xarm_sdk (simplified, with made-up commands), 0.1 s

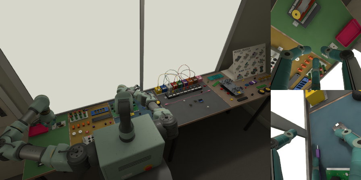R 686 -308 54, 26 -72 -64, -55 43 -71, 96, tips 0 -56 147, 49 28 146, -48 27 146. L 470 422 199, 6 16 -99, 34 93 17, 26, tips 0 21 147, 18 -10 146, -18 -10 147. Base. Camera -344 92 1099, 70 -25 -67, -36 -93 -2
right.set_servo_cartesian([685.9, -308.0, 54.2, -131.9, -16.7, -145.7])
right.set_gripper_position(573)
right.move_thumb(0.0, -56.0, 146.8)
right.move_index(48.8, 27.9, 146.5)
right.move_middle(-48.5, 27.4, 146.4)
left.set_servo_cartesian([470.2, 422.2, 199.1, 170.1, 0.2, 160.0])
left.set_gripper_position(157)
left.move_thumb(0.0, 21.4, 146.6)
left.move_index(18.2, -10.3, 146.5)
left.move_middle(-18.3, -10.5, 146.6)
base.move(0.0, 0.0, 0.0)

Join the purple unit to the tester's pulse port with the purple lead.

right.set_servo_cartesian([683.1, -317.4, 53.6, -131.9, -16.8, -145.7])
right.move_thumb(0.0, -55.7, 146.8)
right.move_index(48.5, 27.6, 146.5)
right.move_middle(-47.9, 28.0, 146.9)
left.set_servo_cartesian([470.0, 422.3, 199.1, 170.1, 0.2, 160.0])
left.move_thumb(0.0, 21.5, 146.6)
left.move_index(18.3, -10.3, 146.4)
left.move_middle(-18.5, -10.5, 146.6)
base.move(0.0, 0.1, 0.0)
